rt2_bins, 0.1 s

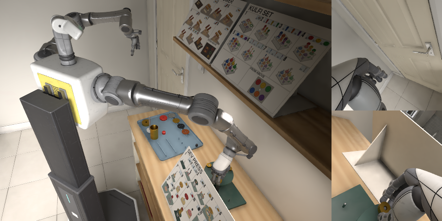R 212 -728 118, 0 0 -100, -94 34 0, 17, tips 16 33 134, 26 66 135, 6 66 135, -11 46 60. L 661 82 488, 0 0 -100, -94 -35 0, 104, tips 9 10 133, 25 -112 135, 6 -113 135, -11 -113 131. Base. Camera -555 -843 1083, 70 40 -59, 49 -87 1

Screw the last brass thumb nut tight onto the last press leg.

0 128 128 128 128 127 88 250 128 128 128 128 128 128 128 128 128 128 128 128 128 128 128 128 128 128 0 128 128 128 128 128 128 128 128 128 128 128 128 128 128 128
